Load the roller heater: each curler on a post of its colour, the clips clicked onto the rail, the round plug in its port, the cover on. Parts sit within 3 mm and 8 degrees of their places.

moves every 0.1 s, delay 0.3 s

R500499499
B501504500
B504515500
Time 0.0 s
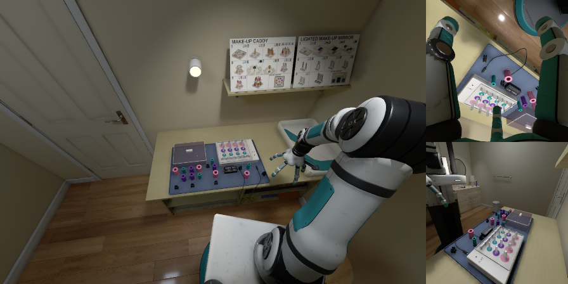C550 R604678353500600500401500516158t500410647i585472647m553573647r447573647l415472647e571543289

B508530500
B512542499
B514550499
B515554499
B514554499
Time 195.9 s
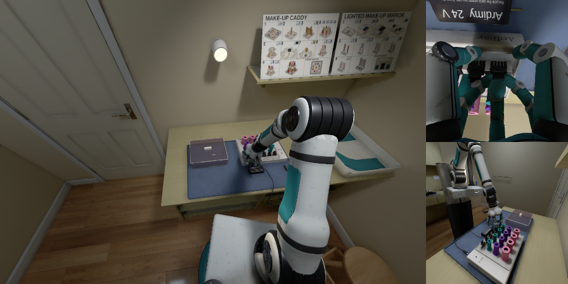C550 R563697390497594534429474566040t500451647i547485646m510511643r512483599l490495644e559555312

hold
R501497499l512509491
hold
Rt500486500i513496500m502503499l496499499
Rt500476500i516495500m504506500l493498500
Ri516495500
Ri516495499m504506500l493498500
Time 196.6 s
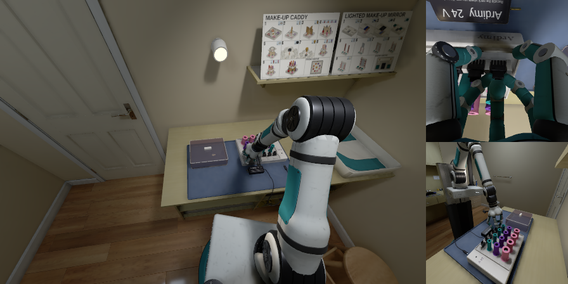C550 R562697389496595532429475566040t500451647i547485646m510510644r512483599l490494644e559554310

Ri516495498m503505500l493498500
Ri516495497m501502500l493497500
Rt500499500i516495496l493497500
Ri516495495m500499500l491496502
R501499499i516495494l489495504
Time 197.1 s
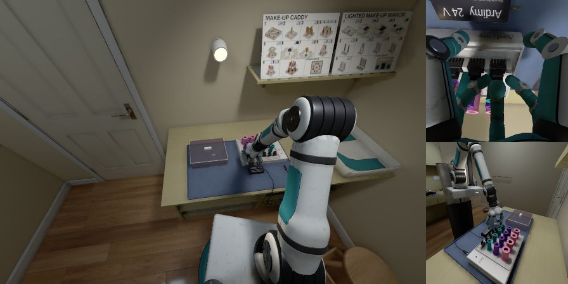C550 R562696390496594533429475566061t500427647i569478646m515517643r512483599l485493642e559554310

Ri513496495l489495506
Ri510497496l492496505
Ri508497497l494497504
Ri507498497l496498504
Ri506498497l497499504
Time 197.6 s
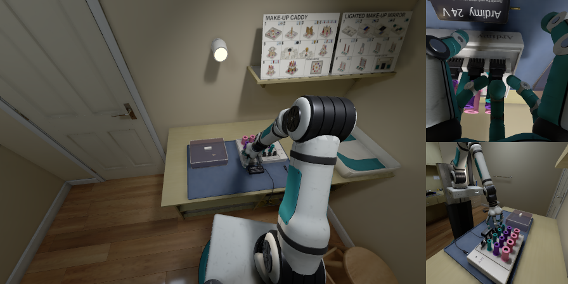C550 R562696389496594533429475566062t500427647i592470640m515517643r512483599l481491641e559554310

R502497499501502500500i506498497l498499503
R504493498502506501500i505498497l496499504
R509489496503511501500i505498497l495498503
R515488492504515502500i504499498
R521490491505519503500i503499498m498499501l500502500
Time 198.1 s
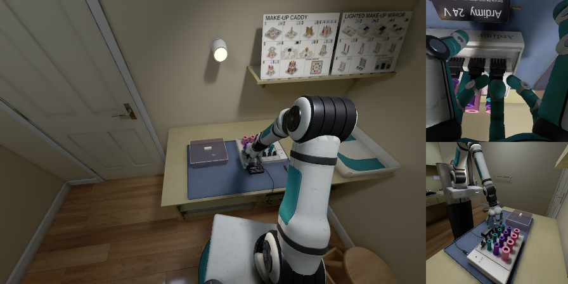C550 R563696389497594533430474567062t500427647i602467635m515517643r512483599l482491643e559554310

R525494489506523505500m497499502l502503500
R526497489508526505500m497498502
R527498489510527505500m498500502l502502501
R526499489508528507500l502501501
R527500488507528509500
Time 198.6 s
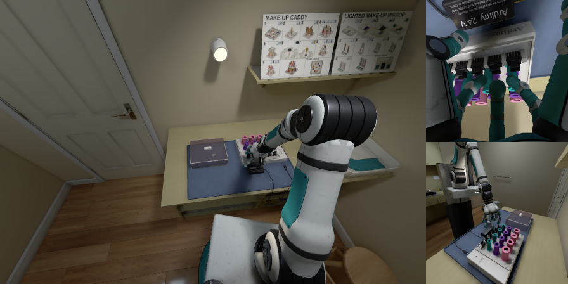C550 R571691386504591541455465582061t500427647i608465632m514517644r512483599l478491646e560549304

R527501488508529510500l501501500
R527500489510529510500
R525500489511527511500
R522500490511525512500
R521500491511524513500
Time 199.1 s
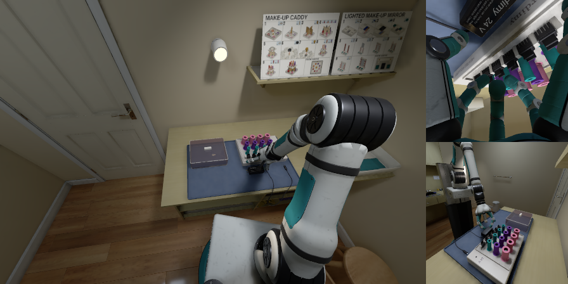C550 R586690381516586549508449586061t500427647i608465632m512517646r512483599l481493647e564548301

R521500491512523515500
R521500491512522517500
R521501491512522519500
R521502491512523520500
R522502491513523522500
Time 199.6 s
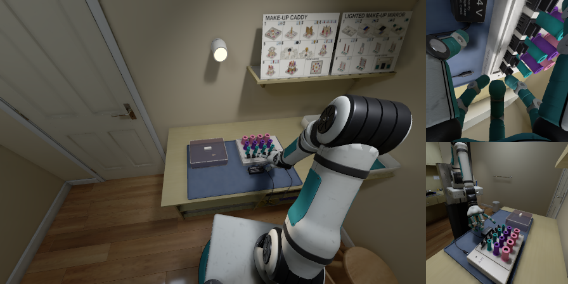C550 R598691377521579558558442558061t500427647i608465632m512517646r512483599l481494647e570549300

R523503491513523525500
R523504490512522527500
R524506490511522529500
R524508490511522531500
R524511491510521532500
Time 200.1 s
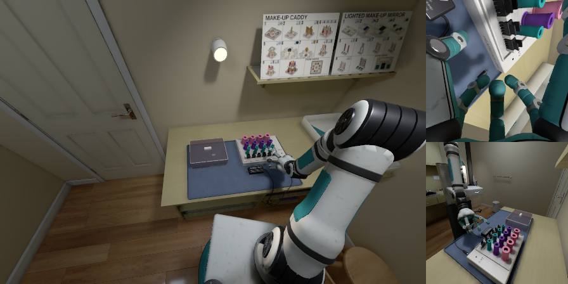C550 R610692373517572567593466513061t500427647i608465632m512517646r512483599l481494647e581551299

R523514491508519532500
R520518492507517532500
R516520493505515530500
R511520495503511526500
R506517497502507520500
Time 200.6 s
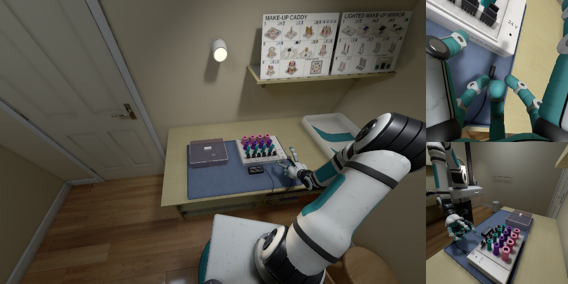C550 R622697368505565576593524473061t500427647i608465632m512517646r512483599l481494647e597560298

R503513497501505514500
R501509498500503509500
hold
hold
R499499499500500500500
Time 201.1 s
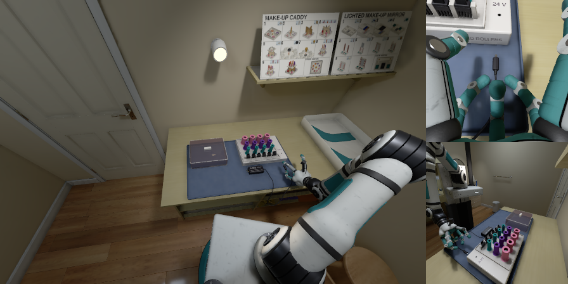C550 R627707366491560579567562460061t500427647i608465632m512517646r512483599l481494647e610572299

hold
Rm497496500l504501500
hold
hold
hold
hold
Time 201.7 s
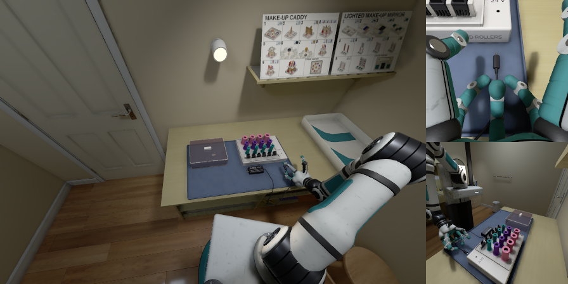C550 R627709366490560579564565459060t500427647i608465632m512516646r512483599l481494647e611573299

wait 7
R499499500
hold
hold
hold
R498502504
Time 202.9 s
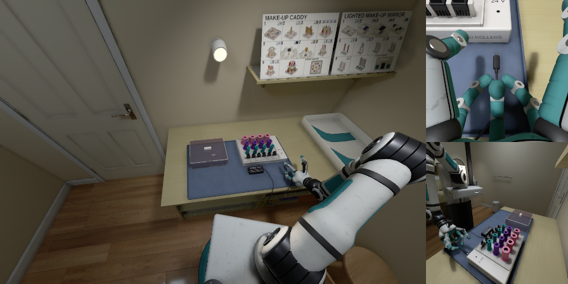C550 R627709366490560579565565459057t500427647i608465632m509513646r512483599l484495647e611573299

R497505509500499500500
R498508511
R499509509
R498508506
R499508503
R499506501
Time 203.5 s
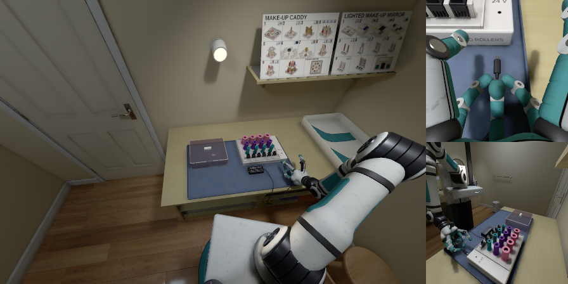C550 R627710369489560579565565460057t500427647i608465632m509513646r512483599l484495647e611576302

R500503499
Rm500501501
Rm499502501l498502501
Rm499504502l498504501
Rm498505502l497505501
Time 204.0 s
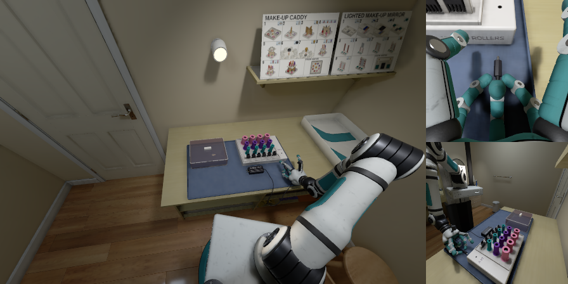C550 R626715372489560579565565460057t500427647i608465632m510512646r512483599l485494646e612579304

R499501500m493496499l506506499
Rm490489491l514507491
hold
Rm495494494l507503495
Rm495496496l504503497
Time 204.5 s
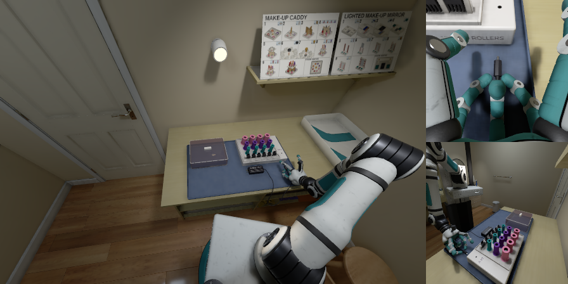C550 R627715372489560579565565460057t500427647i608465632m509512647r512483599l486494647e612579304

hold
R500499499m495496497
hold
hold
hold
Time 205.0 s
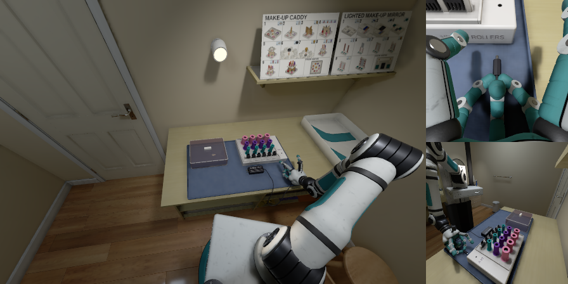C550 R626715372489560579565564460053t500427647i608465632m506507643r513483599l491496644e612580304

R500498496
R500496493
R501491491
R500486492501499499500
R500487495501497496500
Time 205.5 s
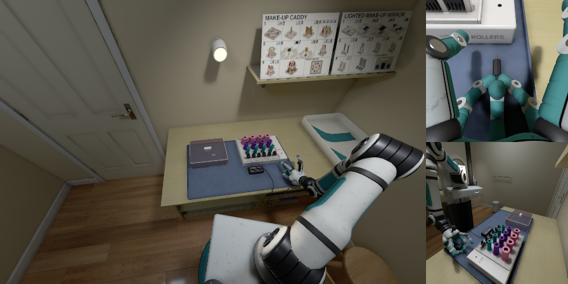C550 R627715371489560579565565460053t500427647i608465632m506507644r512483599l491497644e612579304

R500489498500495493500
R499488500500491489500
R499485500500488485500
R500484501500486482500
R499483502500484480500
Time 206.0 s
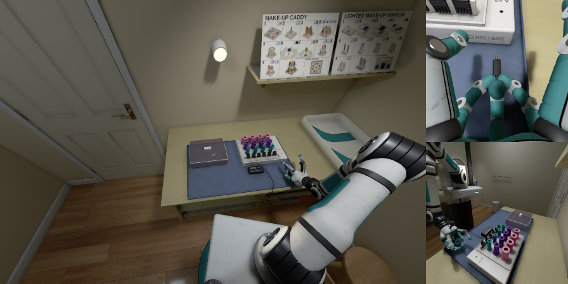C550 R627710368489560579570561463053t500427647i608465632m506507644r512483599l491497644e611574300

R498483503500482479500
R499483504500480477500
R499484505500479476500
R499485506500478475500
R499486508501477475500
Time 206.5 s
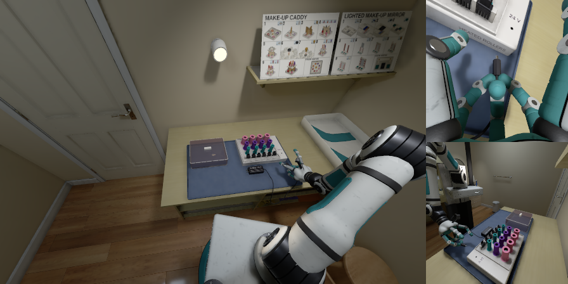C550 R627701370489564576594532487053t500427647i608465632m506507644r512483599l491497644e605566298

R498486509501477474500
R498488510500476474500
R498490512500475473500
R498492514500474473500
R498493515500474474500
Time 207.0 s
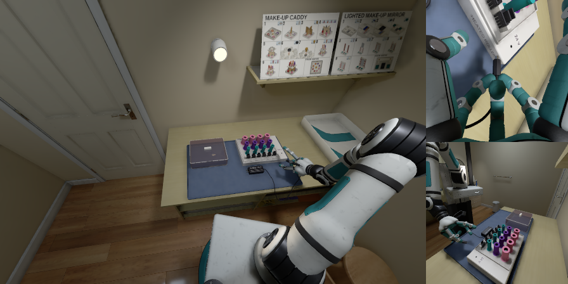C550 R626694374490569572595484528053t500427647i608465632m506507644r512483599l491497644e599560297

R498495514500475475500
R498497515499475475500
R498498515499475476500
R497498515500475476500
R498499515500476477500
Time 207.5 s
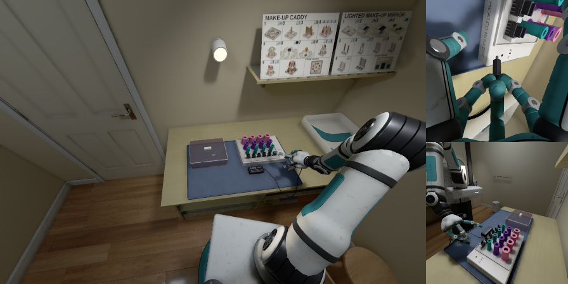C550 R626691381492574567552446566053t500427647i608465632m506507644r512483599l491497644e594558299

R498499515499477478500
R498499515499478479500
R497500515499479481500
R497502514499481483500
R498502514500483484500
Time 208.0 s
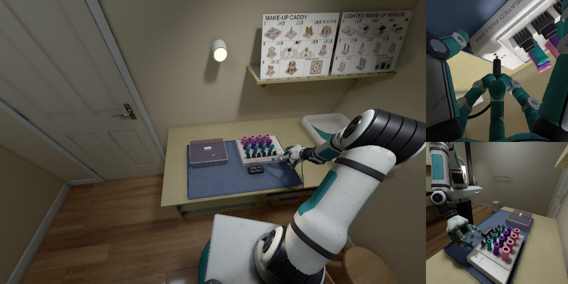C550 R625690390495578563490437577053t500427647i608465632m506507644r512483599l491497644e591559303

R499503510500487488500
R499504506499491492500
R499503503499494495500
R500501501500497497500
R500500499
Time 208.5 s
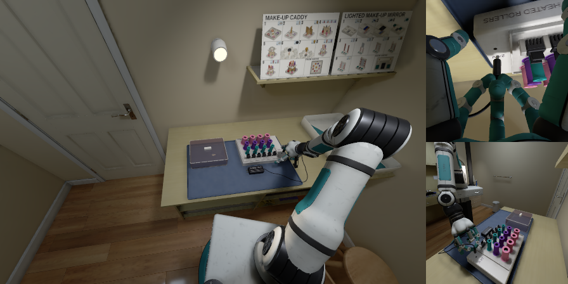C550 R624692398498579561446448566053t500427647i608465632m506507644r512483599l491496644e589562307

R500500498500500500500
hold
R500499499
hold
R499502500500500499500
